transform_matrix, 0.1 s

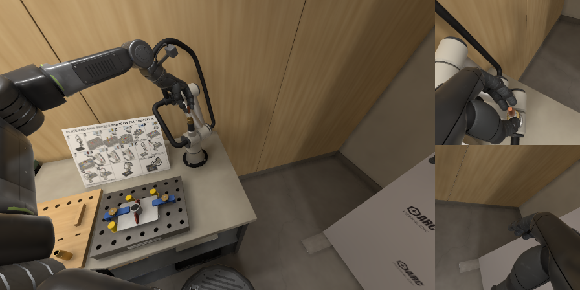R 348 -421 435, 0 0 -100, 99 -17 0, 96, tips 15 -12 123, 21 106 124, 4 106 125, -13 107 122, -28 104 102. L 561 237 397, -24 -38 -89, -97 15 20, 17, tips 15 -31 124, 24 -63 125, 7 -63 125, -10 -41 66, -21 -39 59. Base. Head 12 44. Camera 72 17 710, 70 15 -70, 21 -98 0
right matrix: 0.171 0.985 -0.002 0.348 0.985 -0.171 0.002 -0.421 0.001 -0.002 -1.000 0.435; gripper: 0.096; thumb: 0.015 -0.012 0.123; index: 0.021 0.106 0.124; middle: 0.004 0.106 0.125; ring: -0.013 0.107 0.122; little: -0.028 0.104 0.102
left matrix: -0.063 -0.968 -0.242 0.561 -0.911 0.155 -0.382 0.237 0.407 0.196 -0.892 0.397; gripper: 0.017; thumb: 0.015 -0.031 0.124; index: 0.024 -0.063 0.125; middle: 0.007 -0.063 0.125; ring: -0.010 -0.041 0.066; little: -0.021 -0.039 0.059
base: 0.000 0.000 0.000
head: 0.209 0.767

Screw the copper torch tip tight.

right matrix: 0.171 0.985 -0.001 0.348 0.985 -0.171 0.001 -0.421 0.001 -0.002 -1.000 0.435
left matrix: 0.281 -0.958 -0.049 0.559 -0.840 -0.221 -0.495 0.235 0.464 0.180 -0.867 0.397; gripper: 0.016; thumb: 0.015 -0.032 0.124; ring: -0.010 -0.041 0.065
